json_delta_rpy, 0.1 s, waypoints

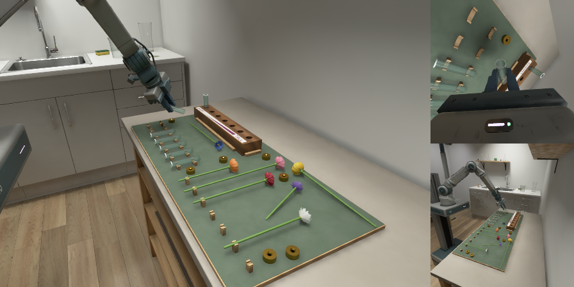R 611 351 924, 46 25 -85, 51 70 49, 19. Base. Camera 440 -679 1273, 28 85 -44, 95 -33 -2

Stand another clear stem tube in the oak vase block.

{"arm": {"position": {"x": 39.6, "y": 3.0, "z": 14.6}, "rotation": {"roll": 18.4, "pitch": 11.5, "yaw": -19.0}, "grip": 0.12}}
